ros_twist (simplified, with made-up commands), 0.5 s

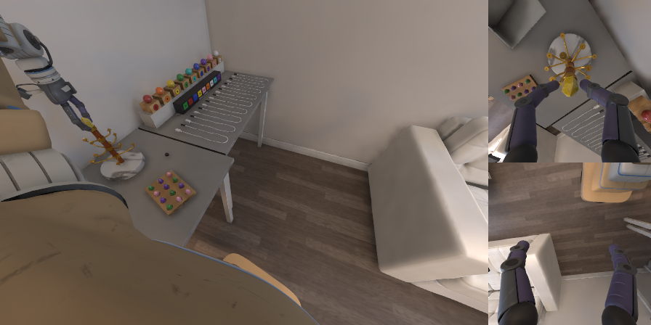R 340 -375 302, 0 0 -100, 0 100 0, 126, tips 0 -74 146, 0 74 147. L 194 753 239, 0 0 -100, 51 86 0, 32, tips 0 25 146, 0 -24 147. Base. Head 32 50. Camera 87 43 586, 54 34 -77, 53 -85 0

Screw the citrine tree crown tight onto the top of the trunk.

right_twist: {linear: {x: 0.000, y: 0.000, z: 0.000}, angular: {x: 0.00, y: 0.00, z: 0.00}}
right_gripper: {position: 0.126}
right_thumb: {thumb_x: 0.000, thumb_y: 0.000, thumb_z: 0.000}
right_index: {index_x: 0.000, index_y: 0.000, index_z: 0.000}
left_twist: {linear: {x: -0.001, y: -0.001, z: 0.001}, angular: {x: 0.01, y: 0.00, z: 1.93}}
left_gripper: {position: 0.032}
left_thumb: {thumb_x: 0.000, thumb_y: 0.000, thumb_z: 0.000}
left_index: {index_x: 0.000, index_y: 0.000, index_z: 0.000}
cmd_vel: {linear: {x: 0.000, y: 0.000}, angular: {z: 0.000}}
head: {pan: 0.00, tilt: 0.00}
